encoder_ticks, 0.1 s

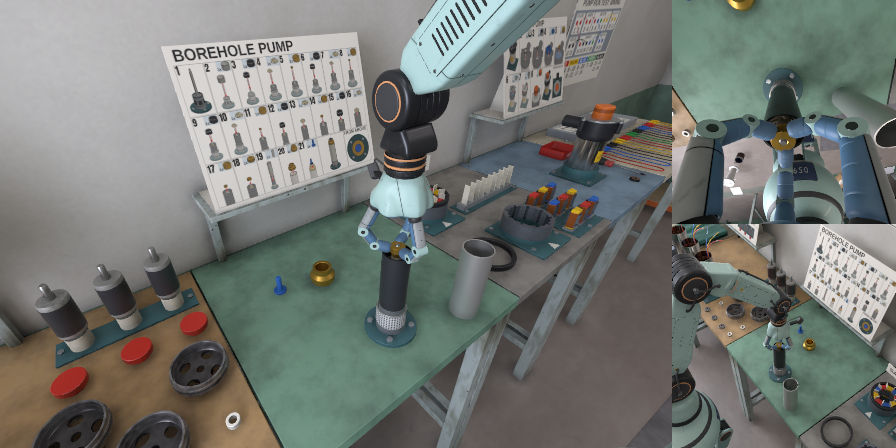R joints 2 9 119 0 45 130, 384 -19 989, -1 -1 -100, -67 -74 1, 18, tips 0 -17 131, 15 4 131, -14 10 132. Torso joints 269. Base. Camera 75 308 1336, 70 -46 -55, -57 -82 -3
2075,2146,3401,2044,2555,3525,18,0,-17,131,15,4,131,-14,10,132,269,0,0,2048

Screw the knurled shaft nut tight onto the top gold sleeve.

2076,2145,3400,2045,2558,3581,3,0,-6,124,-4,3,119,-1,-7,117,269,0,0,2048
